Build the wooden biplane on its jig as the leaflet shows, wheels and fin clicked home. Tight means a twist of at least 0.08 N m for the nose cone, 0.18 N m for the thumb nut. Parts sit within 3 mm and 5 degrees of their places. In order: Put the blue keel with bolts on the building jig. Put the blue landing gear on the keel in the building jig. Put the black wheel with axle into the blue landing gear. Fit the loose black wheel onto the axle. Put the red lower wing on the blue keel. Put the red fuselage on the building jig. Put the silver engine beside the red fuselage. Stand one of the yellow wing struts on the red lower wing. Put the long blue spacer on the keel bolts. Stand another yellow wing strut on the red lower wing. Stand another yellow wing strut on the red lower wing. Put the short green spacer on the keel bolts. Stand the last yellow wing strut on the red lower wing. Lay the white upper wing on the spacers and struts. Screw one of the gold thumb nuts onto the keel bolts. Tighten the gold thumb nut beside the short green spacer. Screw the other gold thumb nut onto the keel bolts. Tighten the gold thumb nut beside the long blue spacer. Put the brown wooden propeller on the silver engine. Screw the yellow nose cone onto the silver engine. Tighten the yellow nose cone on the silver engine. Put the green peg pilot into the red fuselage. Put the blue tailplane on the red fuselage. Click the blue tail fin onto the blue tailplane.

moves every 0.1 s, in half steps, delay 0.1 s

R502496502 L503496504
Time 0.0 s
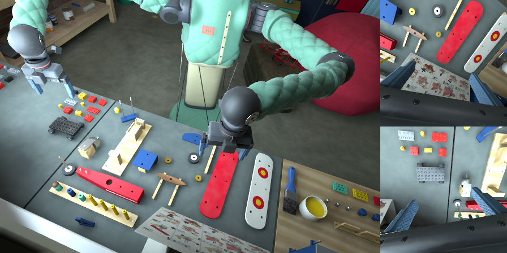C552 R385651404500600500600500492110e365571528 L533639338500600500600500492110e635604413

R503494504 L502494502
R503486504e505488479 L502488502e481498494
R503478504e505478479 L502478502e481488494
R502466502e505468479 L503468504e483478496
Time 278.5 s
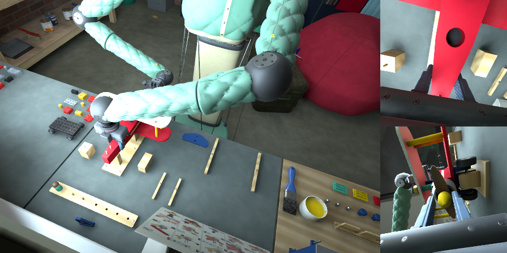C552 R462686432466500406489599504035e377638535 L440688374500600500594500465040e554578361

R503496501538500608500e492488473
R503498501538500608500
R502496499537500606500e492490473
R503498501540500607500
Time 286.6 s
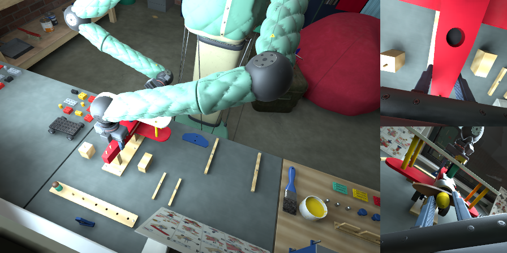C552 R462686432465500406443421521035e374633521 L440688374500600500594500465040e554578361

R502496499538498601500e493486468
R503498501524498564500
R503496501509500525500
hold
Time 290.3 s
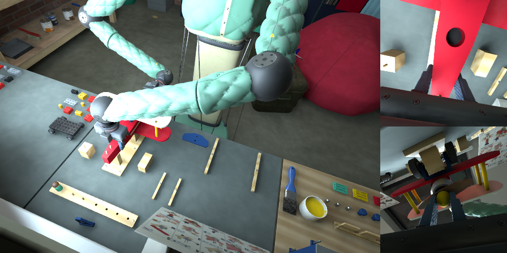C552 R462686432465501406593485466024e381641544 L440688374500600500594500465040e554578361

R503498501491500474500e498498496
R503498501481500452500
R503496501484500459500
hold
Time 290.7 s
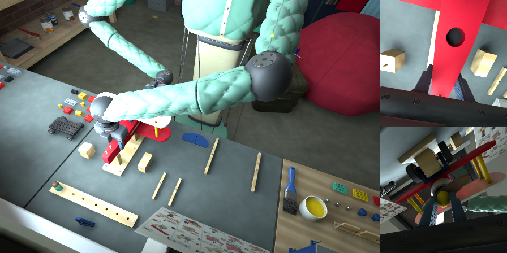C552 R462686432465500406587464467025e381641544 L440688374500600500594500465040e554578361

hold
hold
R503498501500500500516 L503498501500500500536
hold
hold
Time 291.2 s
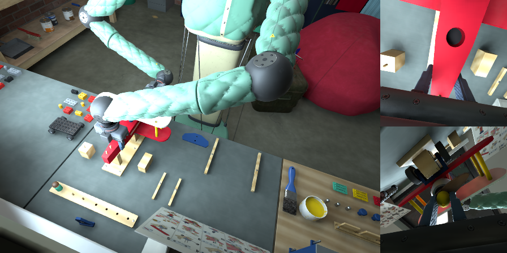C552 R462686432465501406586461468031e381642545 L440688374500600500594500465040e554578361

R503496501 L503496501
hold
hold
R506484513 L503478501
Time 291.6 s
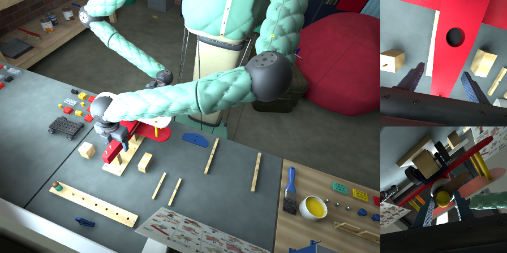C552 R462686432465501406586461468041e381642545 L440689374500600500594500465076e554578361

R514460531 L503446501
R514432537502500499500e480472513 L516426497500494500500
R508412527507500497500e473460508 L540430491500486500500
R494402502517500493500e462450499 L572448484500476500500
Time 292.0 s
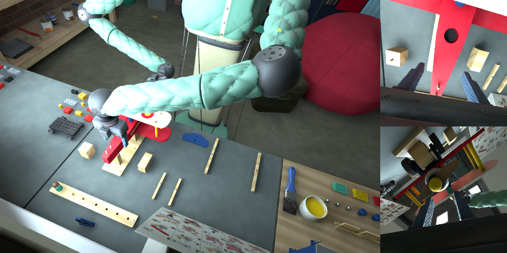C552 R463676437465502406586461467041e380639547 L442679373500600500595500467076e556573360

R482404473522500490500e459446487 L598474484500470500500e579476476
R467416449524500490500e458444473 L606494489500468500500e584486479
R456428434522500490500e459442466 L600498498500466500500e578492484
R449448428525500487500e461442460 L593500512502464499500
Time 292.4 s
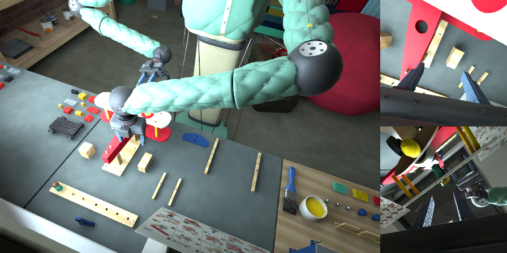C552 R458659430466519408583460461041e372629546 L460674370500600499599500487076e572566355

R447470427530502485500e466446456 L589496524500462500500
R446488426533502486500e469450455 L595496533500460500500
R445498419531500486500e476456454 L601496537500460500500
R439502411529500487500e478458449 L613498540502458499500
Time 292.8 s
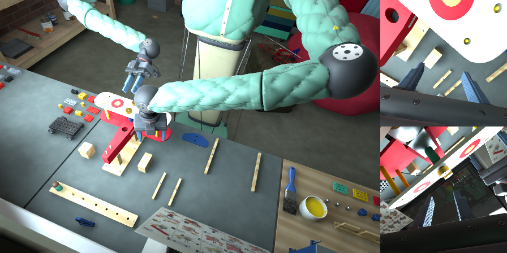C552 R447654415468541414579461452041e366619538 L479674375500600499599500515076e589564352

R439504411529502487500e481464447 L612500543502460499500
R436504408529502487500e487470445 L614500542500460500500
R436502408529502487500e489474444 L611498543500460500500
R437504410528502488500e493478438 L608500542500460500500
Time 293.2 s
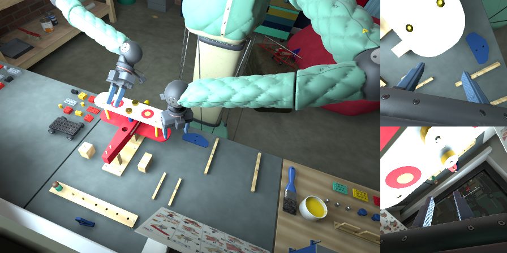C552 R434655396472560425575465444041e362611528 L502674383499600499591501543076e609564352

R438502413528502488500 L596504539502460499500
R438502413529500487500 L584514538502460499500
R438502413529500487500 L569526538500460500500
R438502413527502488500e510490417 L553548540500460500500
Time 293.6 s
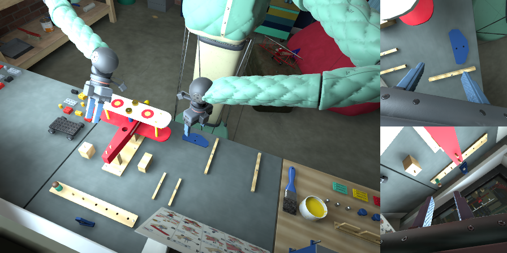C552 R420656377478576439572470437041e360607516 L520676390499600500575501567076e627567355

R440500413528502490500e514492411 L534572544500460500500
R438502413530502489500e518492405 L517592545500460500500
R442510418534502487500 L501602543500460500500
R445524424532504488500 L492594536500464500500e468586512
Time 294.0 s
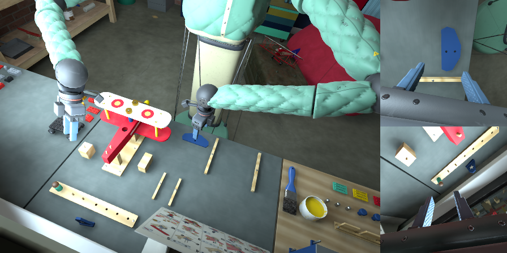C552 R407658359484589456569478431041e362604501 L526692399500600500552500585076e632580358

R452542429529504487500 L491578530500470500500e472570512
R456562439527502488500 L494552522500480500500
R462580447528502490500 L499524513
R470594456527502492500 L502502506498496501500
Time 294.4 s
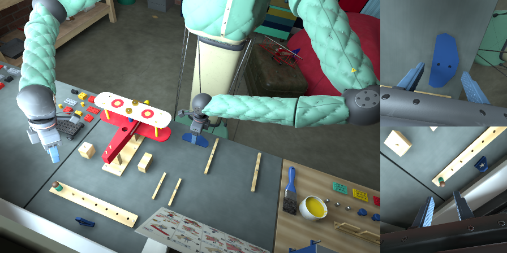C552 R397666346491596474566486426041e368606483 L524706404500600500536500593076e628595361

R475600463527502492500
R478594470525502491500 L503498501
R481578476521502493500e562522416
R487552486514502496500
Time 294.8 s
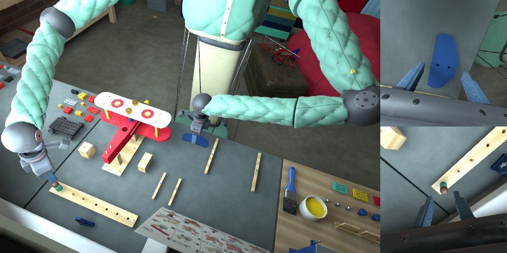C552 R391688337499600495564497423041e379612467 L524707404500600499535500594076e628596361

R496520495506502499500
hold
hold
R503496501
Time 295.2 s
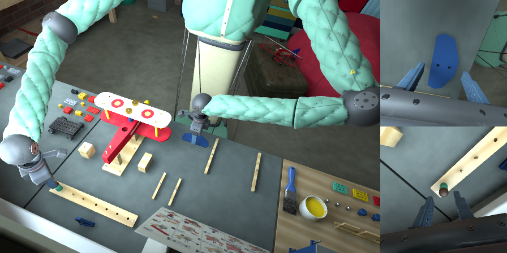C552 R389693336500600500564500423041e383613461 L524707404500600499535500594076e628596361

R502508499
R502526499
R503538501
R503542501
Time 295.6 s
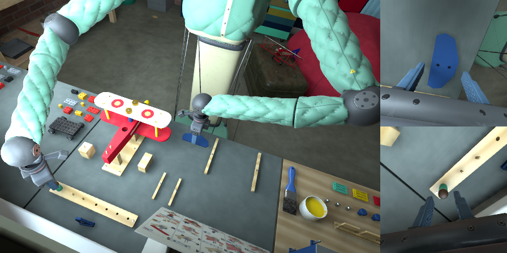C552 R389697335500600500564500423041e384614461 L524707404500600499535500594076e628596361

R501538502
R502530504
R503516503
hold
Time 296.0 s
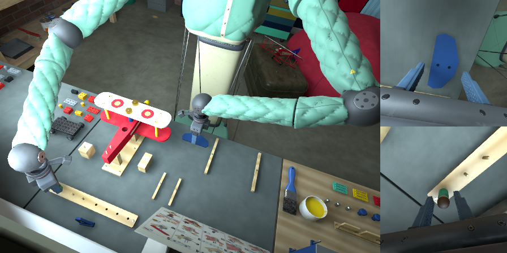C552 R389705336500600500564500423041e387618460 L524707404500600499535500594076e628596361

hold
hold
R501496502500500500460
hold
hold
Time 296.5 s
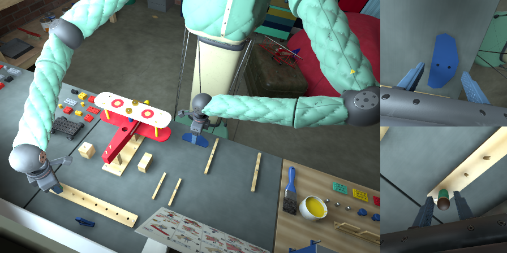C552 R389705336500600500564500423041e387618460 L524707404500600499535500594076e628596361

R503496501
hold
hold
R503478501
R503448503
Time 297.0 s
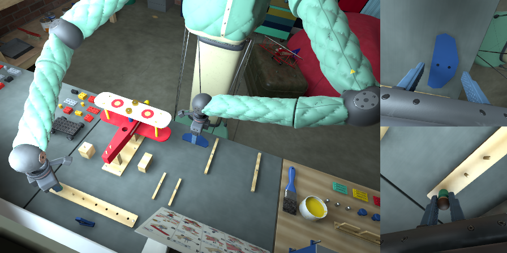C552 R389705336500600500564500423021e387618460 L524707404500600499535500594076e628596361

R515424515e484474503
R538418538e472474516
R556416554
R564422562
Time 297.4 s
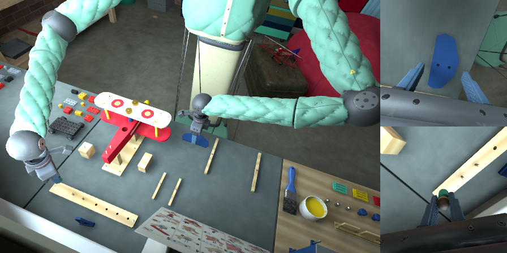C552 R394691340500600499564500423021e381613464 L524707404500600500535500594076e628596361

R567424563
R567430564
R570434566
R573444568e484490524
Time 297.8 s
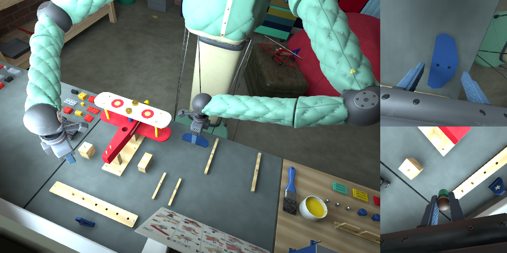C552 R406678351500600499564499423021e374610474 L524707404500600499535500594076e628596361

R580454574
R583466580
R585480581
R586490582
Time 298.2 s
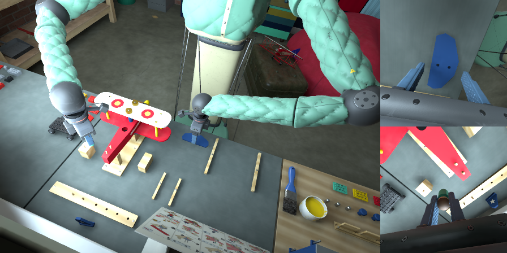C552 R423668367500600499564500423021e370609482 L524707404500600500535500594076e628596361

R585500579e500516515
R585508579e502516514
R574516570
R562524558
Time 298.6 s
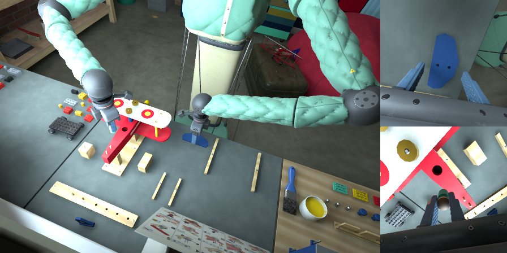C552 R437668381500600499564500423021e369611488 L524707404500600499535500594076e628596361

R538522538
R519512518
hold
hold
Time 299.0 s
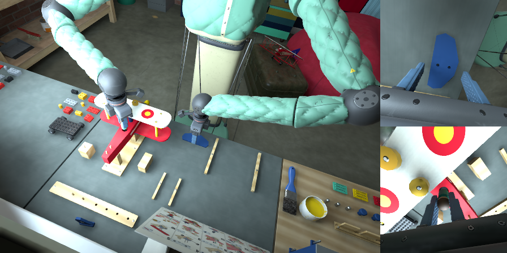C552 R446673389500600500564500423021e370614490 L524707404500600499535500594076e628596361

hold
R503502501
R503506501
R503508501
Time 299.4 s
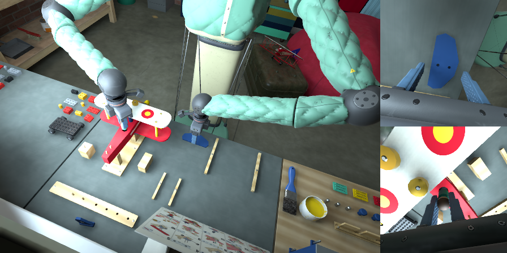C552 R446673389500600500564500423021e370614490 L524707404500600499535500594076e628596361

R503508501
R503508501
R503506501
R501502502
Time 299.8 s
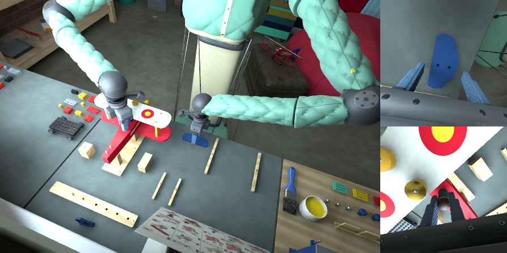C552 R446676389500600500564500423021e370615490 L524707404500600499535500594076e628596361

hold
hold
hold
R503508501 L501514502
R503518501 L502528504
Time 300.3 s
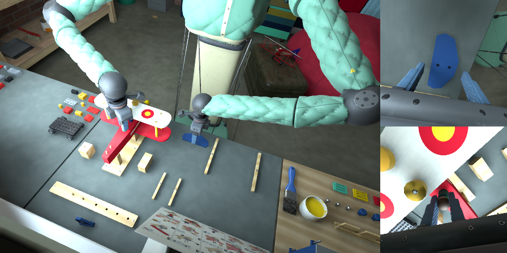C552 R446676389500600500564500423021e370616491 L524707404500600499535500594076e628596361

R503520501 L502532504500502500500
R503510501 L501522502
R503504501 L501512502
hold
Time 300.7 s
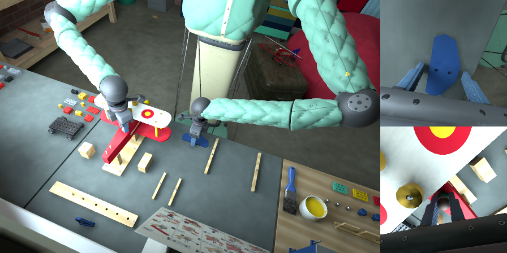C552 R446680389500600500564500423021e371617491 L524713405500600500536500593076e626599362

hold
hold
R503498501500500500518 L503498501501500502460
L503498501501500502460
L503498501500500500460
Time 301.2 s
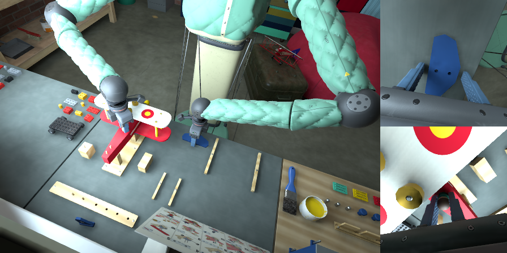C552 R446680389500600500564500423021e371617491 L524713405500600500536500593076e627599362

L501498502500500500460
L501498502500500500460
L503498501500500500490
R501480502 L503480501500500500490
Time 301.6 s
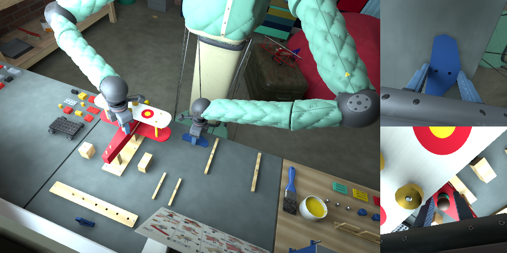C552 R446680389500600500564500423039e371617491 L524713405500600500536500593057e627600362

R501450502 L503446501500500500490e502468490
R487428495500506500500 L501412502e506448484
R462428484500516500500e486468493 L501392502e510438483
R434438474500528500500e486468497 L503382503e516434487
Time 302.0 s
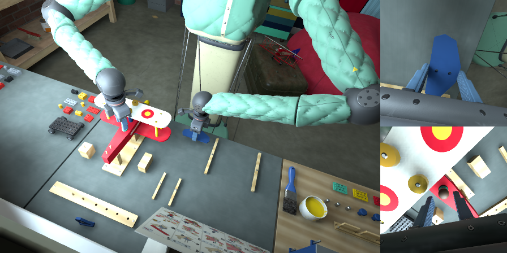C552 R444671388500600500561500421039e370614490 L524701405500600500535500593057e628594360

R418444466500534500500e487470499 L503378501e514432487
R408450464500538500500 L500378500e513434490
R410450463500538500500 L497384499e507434491
R407448462500538500500 L481386491e491434489
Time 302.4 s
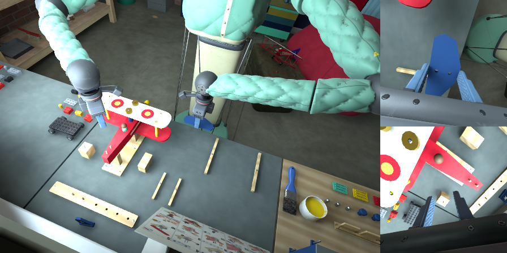C552 R427660382501600500541500409039e366608492 L524677404500600500535500593057e632580358

R407450462501538502500 L457398482e465440485
R407450462501538502500 L432426469
R409450461500538500500 L412456458500498500500
R409448461498538501500 L399480453
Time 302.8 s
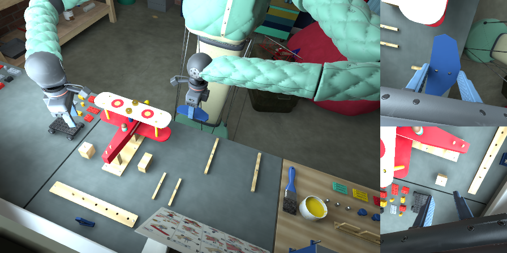C552 R407650373501600500514500401039e364602492 L513659400500600500536500593057e627568355

R410448463499538503500 L395490450
R420452467499534503500 L397496449e405502491
R436460473501528502500 L398496451
R457468482498518501500 L395496450
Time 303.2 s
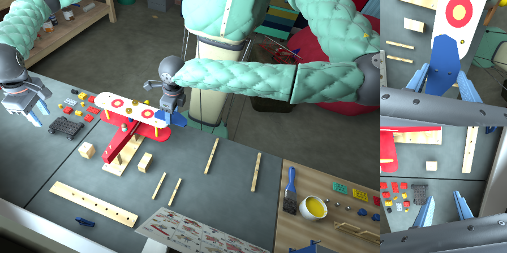C552 R389641366500600500489500401039e363598490 L491658389501600500535499594057e609567352

R482484493498508501500 L396496452
L395500450
L396502452498500501500
L398512451
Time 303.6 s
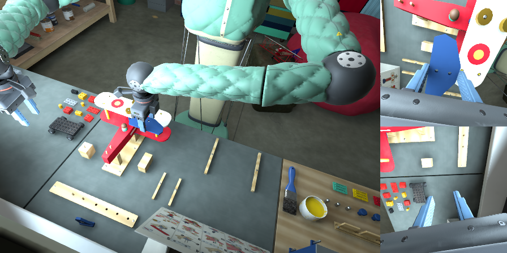C552 R385639364500600500483500401039e363597489 L469658379500600500535499594057e591568352

L401524454
R503496501 L403540453
L411552456
L424556461
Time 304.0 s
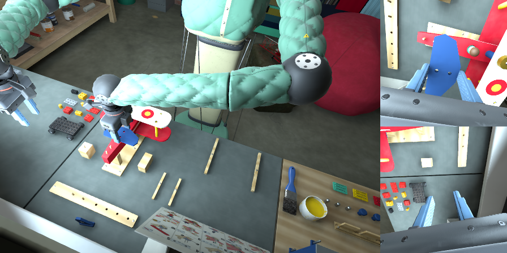C552 R384639364500600500483500401039e363597489 L448664369501600501535499594057e572573356

L439552470e419542529
L459536481
L483516492
hold
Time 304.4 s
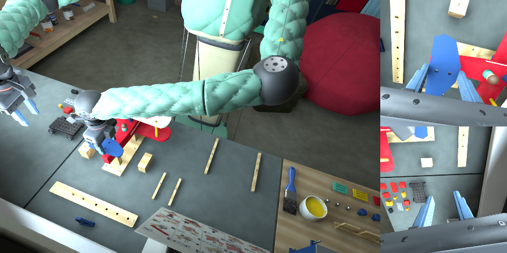C552 R384639364500600500483500401039e363597489 L436673363501600500535500594057e558579360

hold
hold
hold
hold
